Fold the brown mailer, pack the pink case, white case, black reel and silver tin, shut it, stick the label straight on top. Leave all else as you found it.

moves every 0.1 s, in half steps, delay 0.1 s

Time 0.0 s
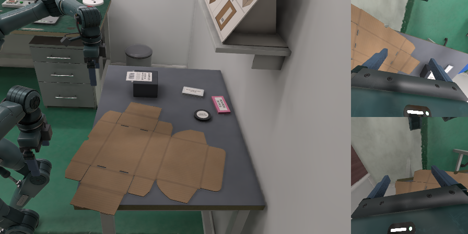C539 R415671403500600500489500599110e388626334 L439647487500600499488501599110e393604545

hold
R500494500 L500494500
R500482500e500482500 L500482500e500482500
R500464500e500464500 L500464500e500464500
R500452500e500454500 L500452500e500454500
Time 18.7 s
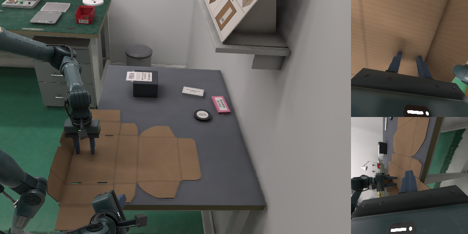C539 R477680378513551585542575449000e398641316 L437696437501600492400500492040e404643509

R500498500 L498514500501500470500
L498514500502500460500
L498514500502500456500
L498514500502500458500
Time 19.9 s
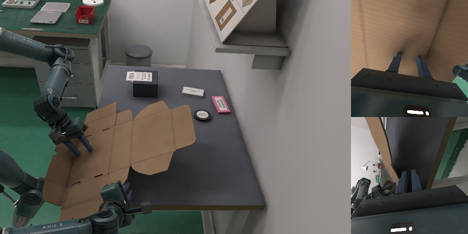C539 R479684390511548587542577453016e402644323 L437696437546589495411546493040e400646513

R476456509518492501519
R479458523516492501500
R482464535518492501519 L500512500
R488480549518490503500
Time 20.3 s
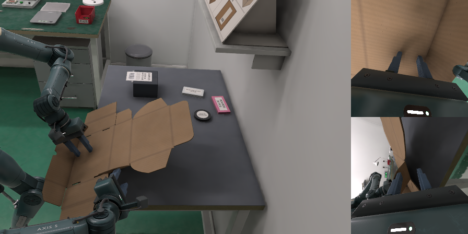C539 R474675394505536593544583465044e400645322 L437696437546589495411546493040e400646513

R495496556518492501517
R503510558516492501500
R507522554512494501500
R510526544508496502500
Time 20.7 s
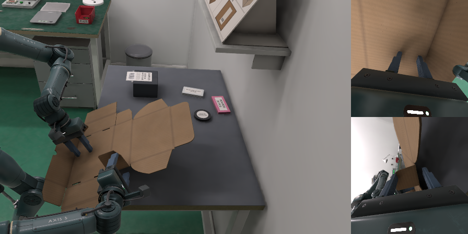C539 R473675405499524597545587479066e403649329 L437696437546589495411546493040e400646513

R508524532506496500484
R507516516506496498500
R504506502508496494472 L500512500498500504500
R500500496511496481500 L500512500498500508500
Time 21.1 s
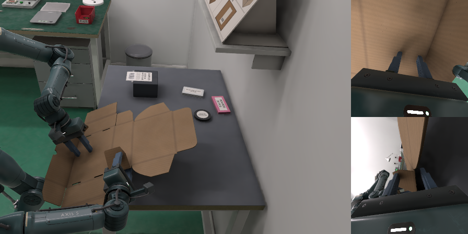C539 R474678411496519598546587485050e406651338 L436696437545589495411545493039e400646513

R496496496512494467478 L502512500498500510500
R494498498512490453500 L502510500499500516500
R490500500509486443490 L502512500497500522500
R486508501505484436490 L502512500497500530500
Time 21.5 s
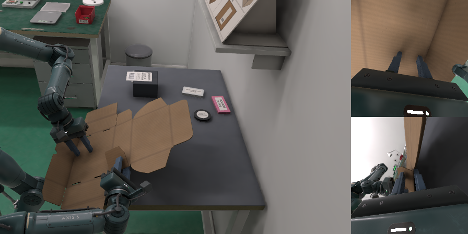C539 R474678410494512599564576494024e406653340 L436696437540592495408539493040e400645513

R480514501501484432500 L504514500498500534500
R476520501497484432500 L506516500498500536500
R472526501497486434492 L506518502496500536500
R474526501499492442492 L506518502496500532500
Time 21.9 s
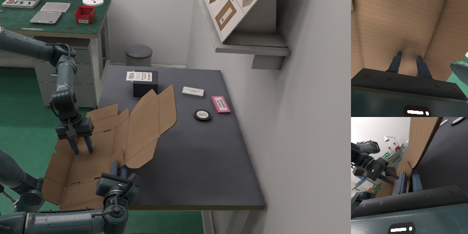C539 R470680409489516598594533505012e405654340 L436696436517598493402516492039e402643511

R482518501502498452500 L506516502497500524500
R488516501502500466500 L504514500499500516500
R490518500501500478500 L504514500498500510500
hold
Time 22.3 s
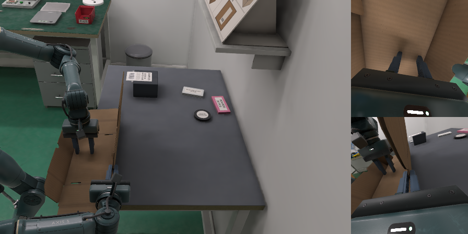C539 R466685409492518598600503508006e400658337 L437696436502600492400502492039e404643509

R498504502
L502514500498500502500
hold
R500504502502500500497 L502504502498500502495
R500514502 L502454504
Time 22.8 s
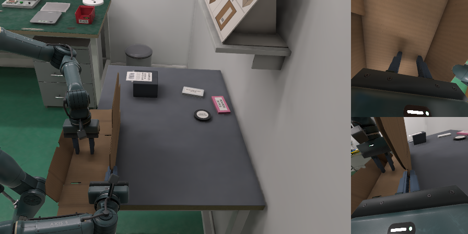C539 R465685409492518598600500508006e399659337 L437696436501600492400501492039e404643509

R500522502 L500398508496500502500
R500518502500502500505 L499368514486496499495
L499380530474494495500
L509422570460490492495e437494601
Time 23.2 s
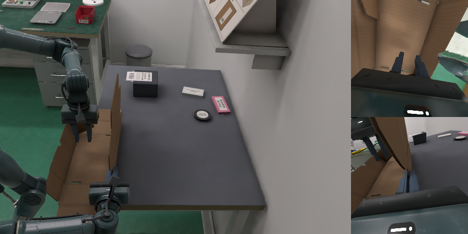C539 R465686409492517598600500508005e399659338 L437682437501599489400500491030e405636513

L515460605450486492500
L518490625447486491495
L522502625447486491500
L538518618445486491495
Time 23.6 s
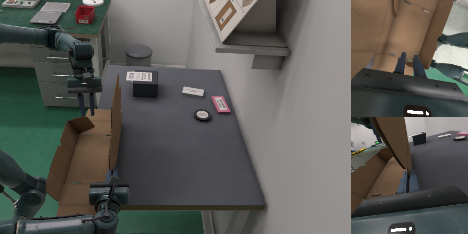C539 R465686409492516598600500508005e399659338 L439667457511589457402503482019e386636537

L555530607445486491500
L576548586447484489496
L591562558453486488500
L597572517470492493497
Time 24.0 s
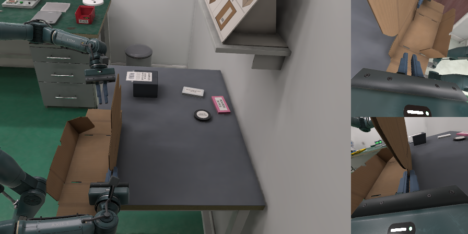C539 R465686409492516598600500508005e399659338 L449673480523565428405501470010e367638546

L589570480488498497500
L555546445490500496497
L515522431484500495500
R498518502496500500500 L462520428480506495500
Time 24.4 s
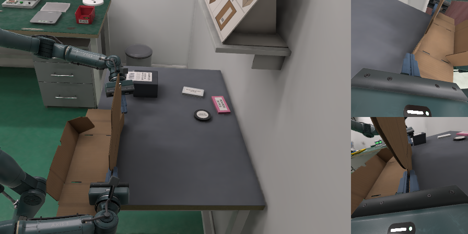C539 R465686409492516598600500508005e399659338 L467684481531551420406501465000e376649536

L429518429478512495500
L416518420480514497500
R503518522498508500505 L425516407482514499500
R505518512498508500505 L460502414488508497500
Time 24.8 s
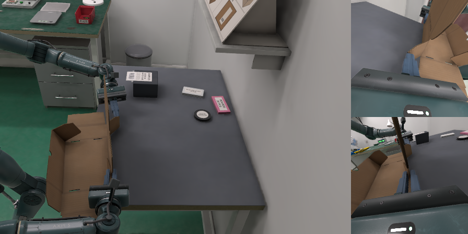C539 R465686408489516598599500512005e401658338 L457686472531537413406500466000e367655536

R498518502496502500500 L484498421492506498500
L511500427
L527500441
L532502460
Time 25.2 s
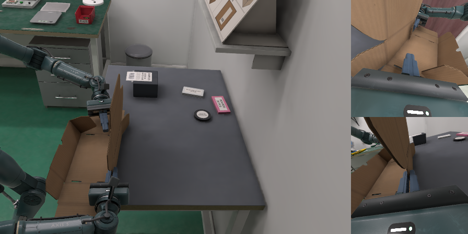C539 R465686409492516598600499508005e399659338 L453687455529531409405500470000e367660531

L529502481
L522502495
L510502506
L478504539
